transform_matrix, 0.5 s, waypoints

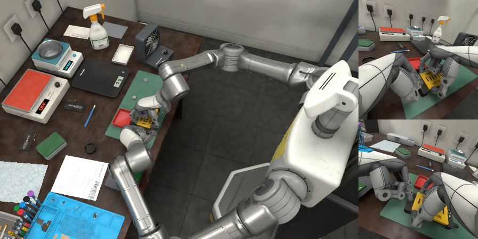R 628 137 29, -7 33 -94, 98 20 0, 33, tips 14 17 126, 16 84 127, 7 49 67, -11 47 60. L 623 163 35, 3 -70 -71, -100 -3 -1, 0, tips 22 -48 87, 19 -47 133, 6 -47 80, -11 -44 71. Camera 191 632 1109, 26 -46 -85, -86 -51 1
right matrix: -0.190 0.979 -0.069 0.628 0.922 0.202 0.332 0.137 0.339 0.000 -0.941 0.029; gripper: 0.033; thumb: 0.014 0.017 0.126; index: 0.016 0.084 0.127; middle: 0.007 0.049 0.067; ring: -0.011 0.047 0.060
left matrix: 0.013 -1.000 0.025 0.623 -0.713 -0.027 -0.701 0.163 0.701 -0.009 -0.713 0.035; gripper: 0.000; thumb: 0.022 -0.048 0.087; index: 0.019 -0.047 0.133; middle: 0.006 -0.047 0.080; ring: -0.011 -0.044 0.071

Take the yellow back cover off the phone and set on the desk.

right matrix: -0.189 0.979 -0.070 0.631 0.922 0.202 0.331 0.132 0.339 -0.002 -0.941 0.039; gripper: 0.018; thumb: 0.017 0.050 0.116; index: 0.021 0.054 0.116; middle: 0.007 0.048 0.068; ring: -0.011 0.046 0.060
left matrix: 0.021 -1.000 0.019 0.623 -0.717 -0.028 -0.697 0.163 0.697 0.001 -0.717 0.033; thumb: 0.023 -0.048 0.087; index: 0.014 -0.071 0.138; ring: -0.011 -0.044 0.072
